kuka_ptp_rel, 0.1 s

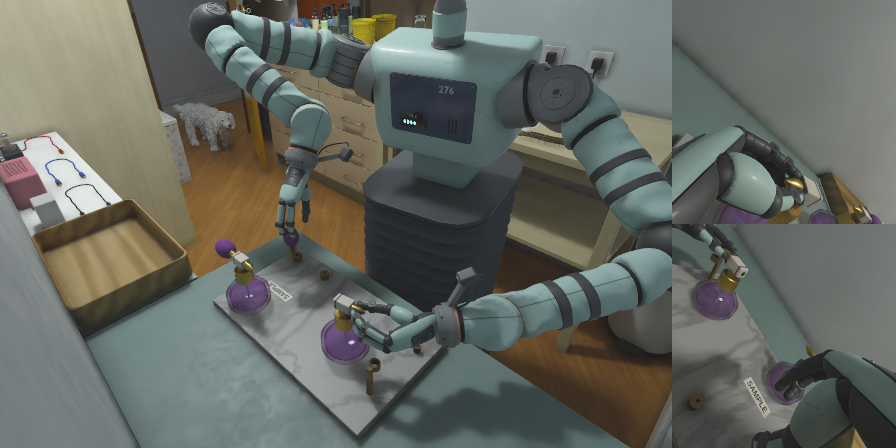R joints 112 62 -111 139 65 -76 130, 413 -124 132, 1 0 -100, 99 14 1, 43, tips 12 11 105, 20 67 106, 5 68 106. L joints 39 56 -52 99 11 13 143, 530 101 123, 0 -100 6, -98 1 21, 4, tips 13 -31 105, 20 -49 105, 5 -46 105. Torso joints 226. Base. Camera 897 349 591, -65 -51 -57, -59 81 -4

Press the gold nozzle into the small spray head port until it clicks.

R: PTP_REL {A1 1.64, A2 2.57, A3 -4.09, A4 1.34, A5 -4.60, A6 4.36, A7 -2.53}
R: GRIP(43.2)
L: PTP_REL {A1 2.72, A2 0.28, A3 -3.07, A4 -2.52, A5 -1.70, A6 4.70, A7 0.58}
L: GRIP(0.0)
